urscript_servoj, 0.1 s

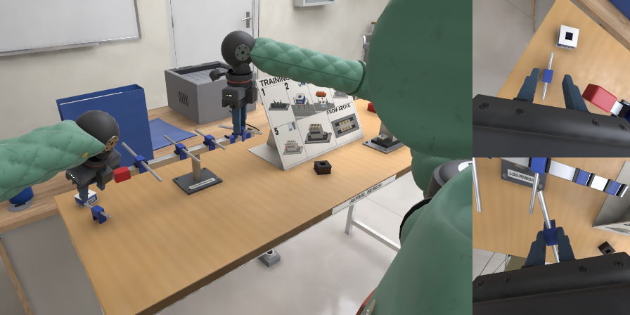R joints 90 69 -72 118 99 -106 39, 638 -392 187, 0 0 -100, 21 -98 0, 19. L joints 99 27 -96 104 -110 78 -94, 821 -35 97, 47 -4 -88, 7 -100 8, 40. Torso joints 542. Base. Camera 103 304 560, 55 -69 -47, -79 -61 -2
servoj([1.5780, 1.2054, -1.2482, 2.0666, 1.7266, -1.8523, 0.6757]) # right
rq_move(212) # right
servoj([1.7314, 0.4669, -1.6786, 1.8198, -1.9244, 1.3628, -1.6482]) # left
rq_move(163) # left
set_torso([0.542])
set_base([0.000, 0.000, 0.0000])

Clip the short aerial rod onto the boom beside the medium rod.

servoj([1.6017, 1.1945, -1.2711, 1.9981, 1.7100, -1.8584, 0.7949]) # right
rq_move(255) # right
servoj([1.7328, 0.4671, -1.6773, 1.8196, -1.9224, 1.3640, -1.6492]) # left
set_torso([0.540])
set_base([0.000, 0.000, 0.0001])
